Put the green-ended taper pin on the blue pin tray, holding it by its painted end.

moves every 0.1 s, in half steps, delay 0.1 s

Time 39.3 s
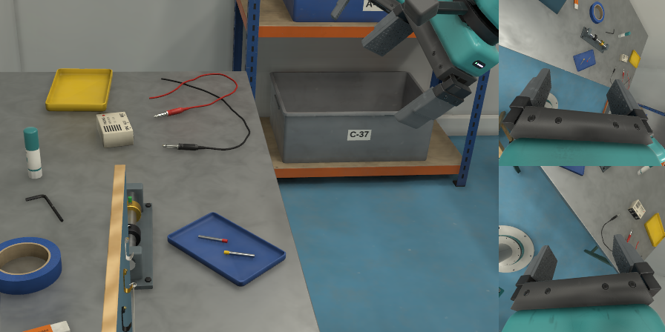C529 R552611573447580472417458537094 L541580445437575519471454584094

hold
L496504504
L490508510498502500495
L477520523496504498500
L463532535492506498494
L449544548490508498500
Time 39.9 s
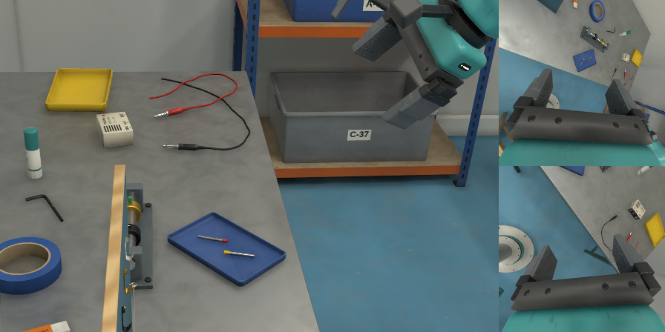C529 R552611573447580472417458537094 L535586451438576518474458587083

L440552556490510496494
L434556562488512496500
L434558564488512498494
L434556562488512498500
L434556562488512496494
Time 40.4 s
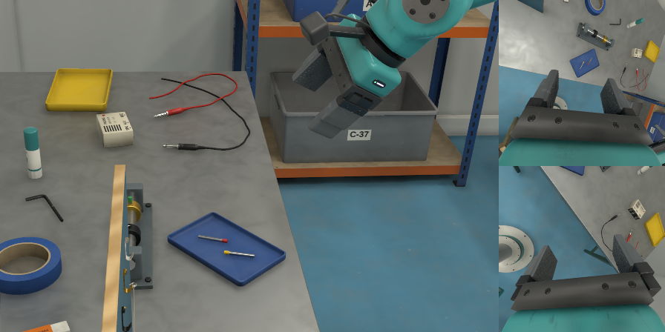C529 R552611573447580472417458537094 L517601468443581516483469593066

L434558562488512496500
L434558562488510498495
L434556564488510498500
L434556562488512498494
L434556560488512498500
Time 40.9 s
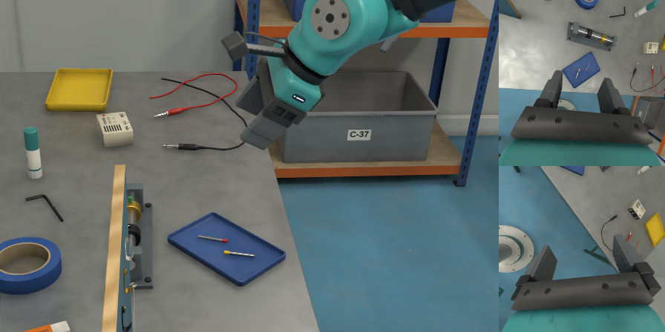C529 R552611573447580472417458537094 L500615483447584513491479597054

L434556562488512496494
L432556564486512496500
L434556560486510498494
L434556562488510498500
L434556562488512498495
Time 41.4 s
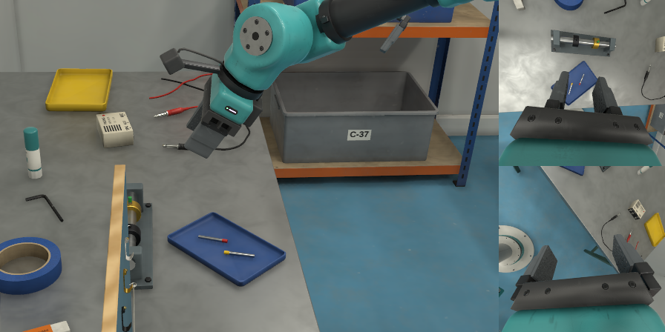C529 R552611573447580472417458537094 L480632501451587508502492600038

L434556560488512498500
L434558558488510496500
L439560548492508498500
L447562528496504500500
L462550509
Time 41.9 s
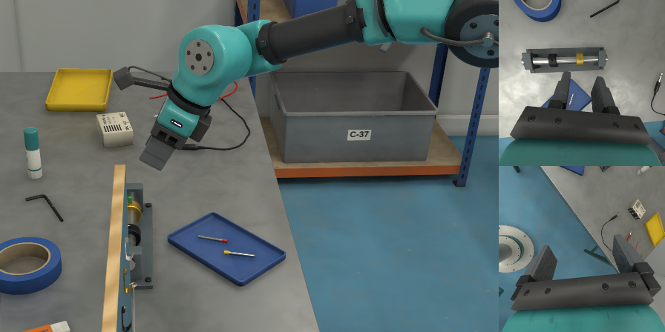C529 R552611573447580472417458537094 L465647512454589505509500600037

L476534505
L488516502
L496508500
hold
hold
hold
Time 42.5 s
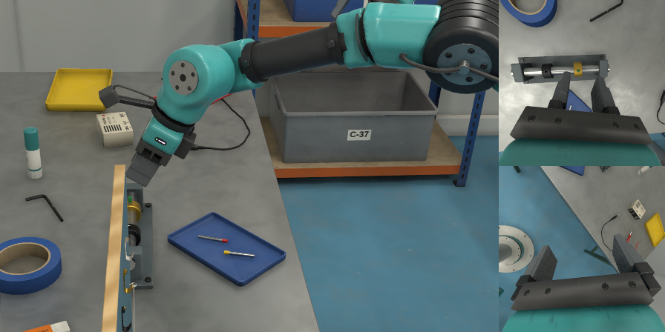C529 R552611573447580472417458537094 L462651513453588505509500600037

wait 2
L494506500500500500497
L488514498500500500491
L480528497
L474536497
L474536499
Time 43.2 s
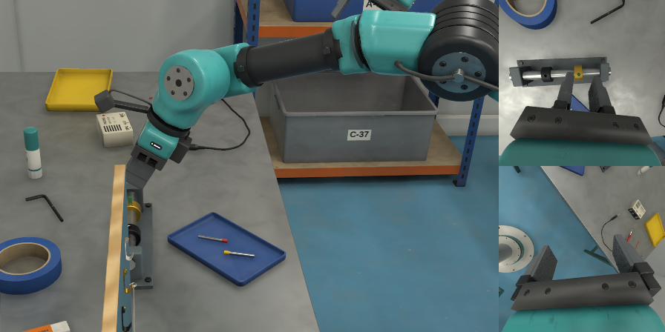C529 R552611573447580472417458537094 L459656512454588505509500600028

L480530499
L488522500
L492516500
hold
L498504500
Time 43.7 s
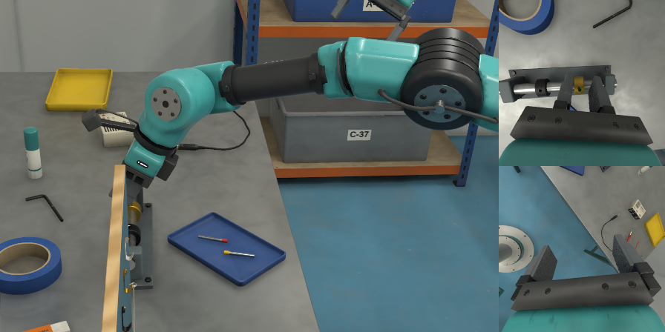C529 R552611573447580472417458537094 L455662512453588505509500600028

hold
L500500500500502500472
hold
L500500500
hold
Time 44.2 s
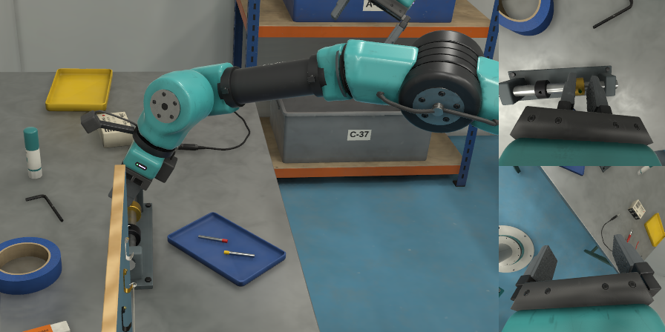C529 R552611573447580472417458537094 L455662512453588505510500600012

hold
hold
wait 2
L500492502
L500484502
L500466502
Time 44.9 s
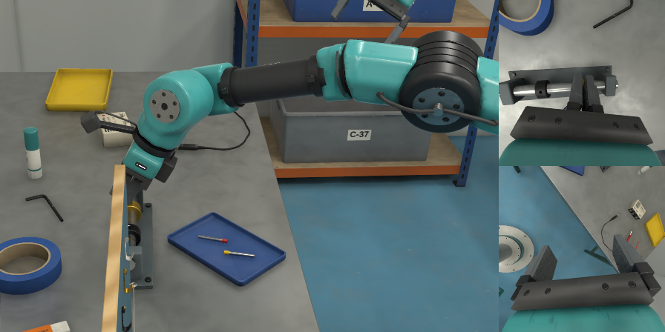C529 R552611573447580472417458537094 L455661512454588505510500599005

L500450502
L500446500
L504444500
L528456499498504496500
L554474498498510494500
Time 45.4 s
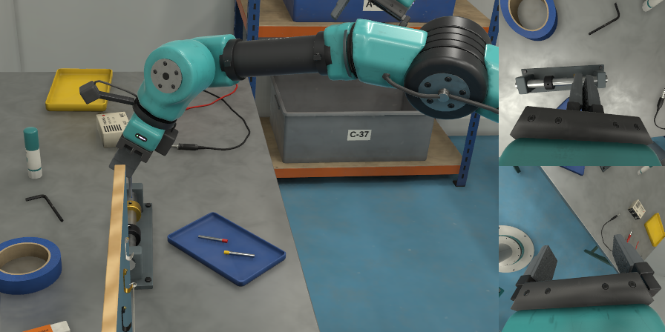C529 R552611573447580472417458537094 L457648512454589505511500599005

L576492498498516492500
L590508497498520490500
L596520497498520488500
L594526495498520488500
L584534495496520488500
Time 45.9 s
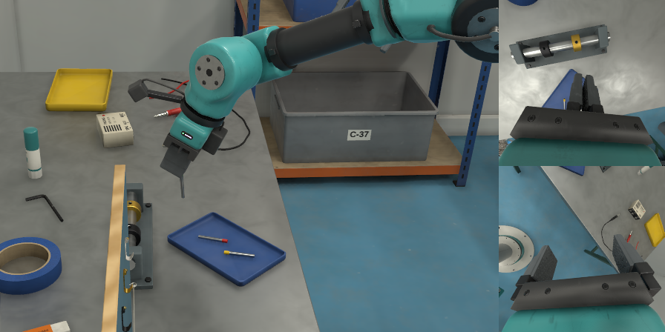C529 R552611573447580472417458537094 L480650512463592510528501596005

L578540496496518488500
L570544498498518488500
L560540498498516490500
L546530499498512494500
L528518499500508496500
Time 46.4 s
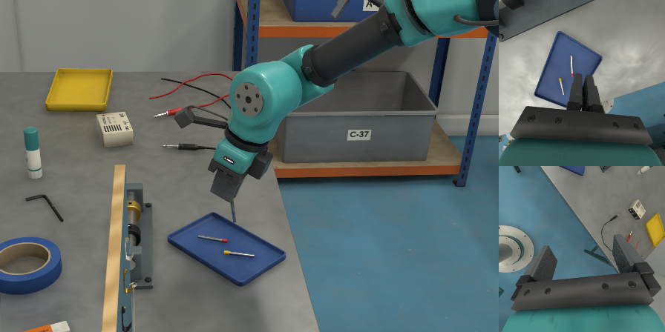C529 R552611573447580472417458537094 L498660512472595512542501591005

L514510500
L504504500
hold
hold
hold
L496510502500500500508
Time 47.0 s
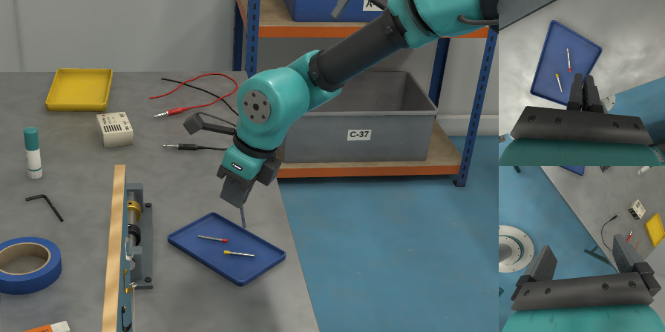C529 R552611573447580472417458537094 L500662512474596513544500590005

L490520502
L482528505
L478526509
L472524513500500502500
L470518515502500506500
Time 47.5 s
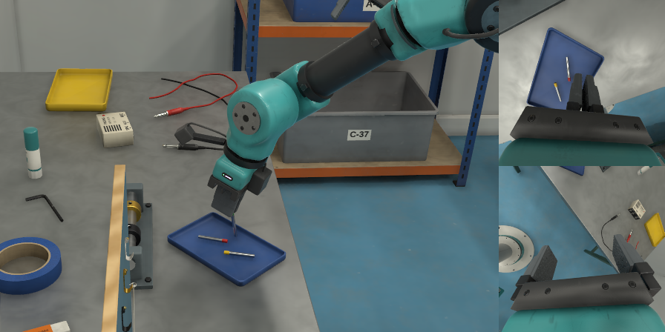C529 R552611573447580472417458537094 L495668514474596513544500590005

L470522515504500508500
L474526513504500508500
L480530511504502508500
L486526506502500506500
L492522504502500504500
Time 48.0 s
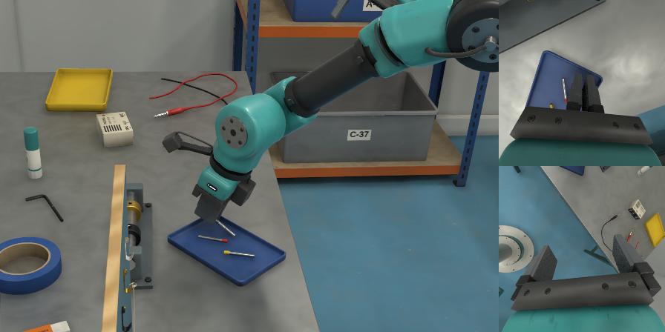C529 R552611573447580472417458537094 L488675517467593516544500590005

L496518502
L498510500500500502500
L498504500
hold
hold
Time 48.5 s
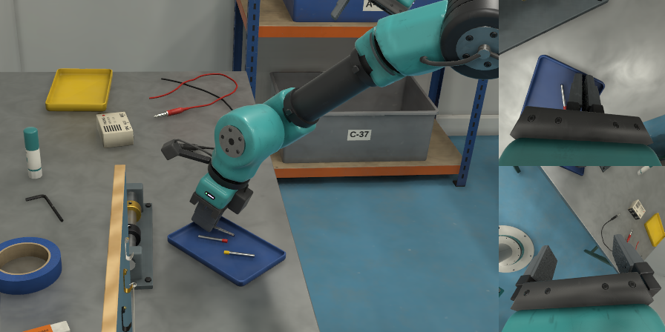C529 R552611573447580472417458537094 L488677517466593516544500590005

L500500500500500500510
L500500500500500500509
hold
hold
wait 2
L500498500
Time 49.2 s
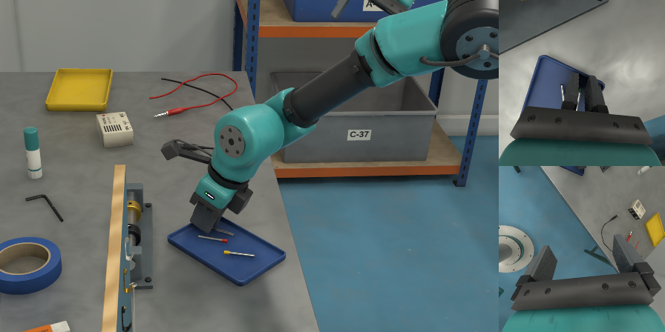C529 R552611573447580472417458537094 L488677517466593516544500590014

L500490500
L502480500500500500507
L506464496
L514450494502500502523
L524434489502500504500
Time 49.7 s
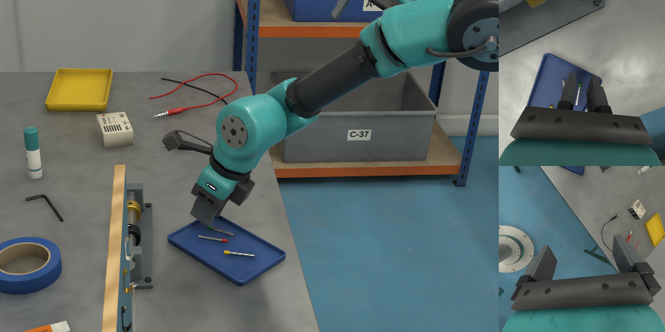C529 R552611573447580472417458537094 L489670516466592517544500590030

L530426485502500506521
L528430485502500506500
L524444487504500504507
L518460491
L510476496
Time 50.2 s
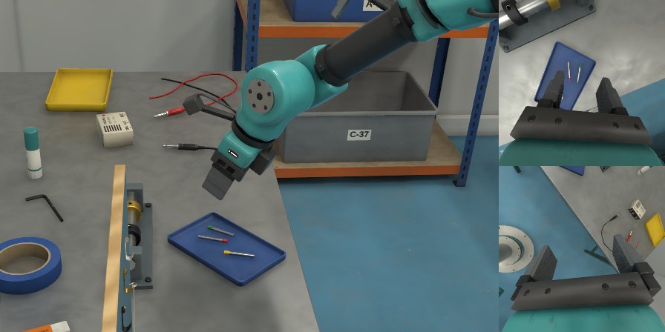C529 R552611573447580472417458537094 L496653513462590519544500590054

L504490498500500500500
L502498498
hold
hold
hold
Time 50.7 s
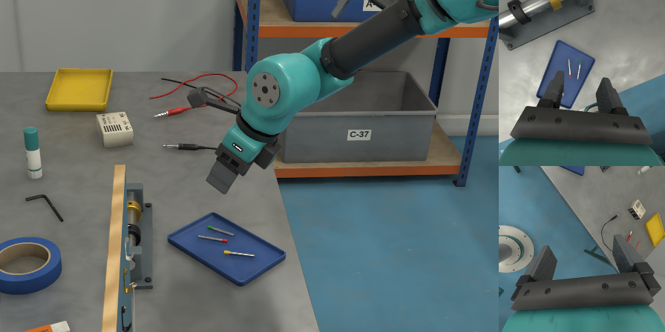C529 R552611573447580472417458537094 L497652513461590519544500590054

hold
hold
hold
hold
hold
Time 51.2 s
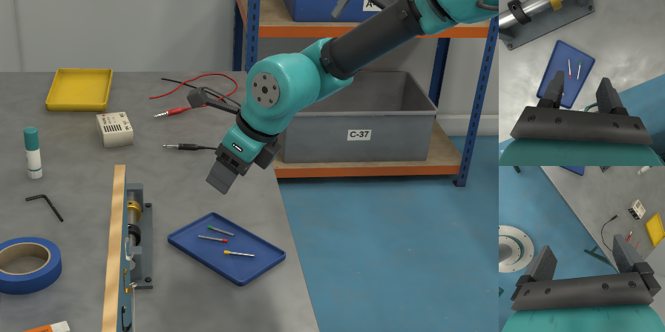C529 R552611573447580472417458537094 L496652513462590519544500590054

hold
hold
hold
hold
hold
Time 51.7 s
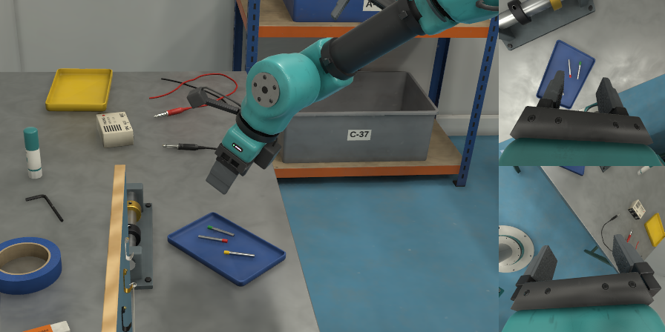C529 R552611573447580472417458537094 L496652513462590519544500590054

done
